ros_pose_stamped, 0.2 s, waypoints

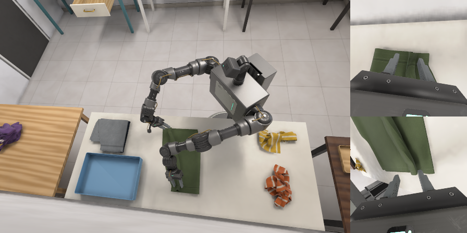R 558 -141 866, -45 42 -79, 61 -50 -61, 49. L 701 274 862, 18 64 -74, 72 -60 -35, 49. Base. Camera 643 477 2270, -12 -42 -90, -85 51 -12
right_pose: {position: {x: 0.5575, y: -0.1411, z: 0.8657}, orientation: {x: -0.858, y: -0.397, z: 0.125, w: 0.300}}
right_gripper: {position: 0.0487}
left_pose: {position: {x: 0.7007, y: 0.2735, z: 0.8617}, orientation: {x: -0.868, y: -0.343, z: -0.217, w: 0.285}}
left_gripper: {position: 0.0490}
base: {forward: 0.0000, left: 0.0000, turn_left: 0.000}

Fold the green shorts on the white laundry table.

right_pose: {position: {x: 0.5560, y: -0.1298, z: 0.8656}, orientation: {x: -0.862, y: -0.399, z: 0.119, w: 0.289}}
right_gripper: {position: 0.0437}
left_pose: {position: {x: 0.6927, y: 0.2659, z: 0.8616}, orientation: {x: -0.867, y: -0.350, z: -0.220, w: 0.279}}
left_gripper: {position: 0.0440}
